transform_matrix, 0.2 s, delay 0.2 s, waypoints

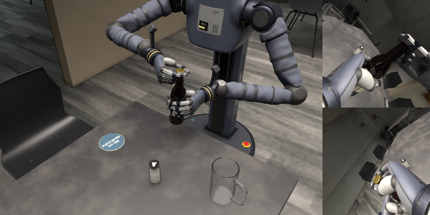R 496 136 268, -30 94 -15, 96 29 -5, 0, tips 17 34 122, 17 51 120, 7 46 60, -10 41 57, -21 40 52. L 519 85 151, 58 -81 1, -81 -58 0, 23, tips 14 -25 122, 20 -67 123, 3 -58 124, -13 -64 120, -28 -79 109. Camera 1232 648 787, -61 -52 -59, -63 77 -3
right matrix: 0.005 0.955 -0.295 0.496 0.158 0.291 0.944 0.136 0.987 -0.052 -0.150 0.268; gripper: 0.000; thumb: 0.017 0.034 0.122; index: 0.017 0.051 0.120; middle: 0.007 0.046 0.060; ring: -0.010 0.041 0.057; little: -0.021 0.040 0.052
left matrix: 0.000 -0.813 0.582 0.519 0.008 -0.582 -0.813 0.085 1.000 0.004 0.006 0.151; gripper: 0.023; thumb: 0.014 -0.025 0.122; index: 0.020 -0.067 0.123; middle: 0.003 -0.058 0.124; ring: -0.013 -0.064 0.120; little: -0.028 -0.079 0.109

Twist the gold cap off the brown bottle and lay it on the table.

right matrix: -0.010 0.918 -0.396 0.492 0.147 0.393 0.908 0.138 0.989 -0.049 -0.139 0.271; thumb: 0.020 0.067 0.105; index: 0.021 0.030 0.108; middle: 0.006 0.045 0.064; little: -0.021 0.041 0.051
left matrix: 0.003 -0.904 0.427 0.513 0.000 -0.427 -0.904 0.082 1.000 0.002 -0.002 0.151; gripper: 0.007; thumb: 0.014 -0.060 0.110; index: 0.020 -0.050 0.119; middle: 0.005 -0.043 0.118; ring: -0.011 -0.058 0.119; little: -0.028 -0.078 0.109
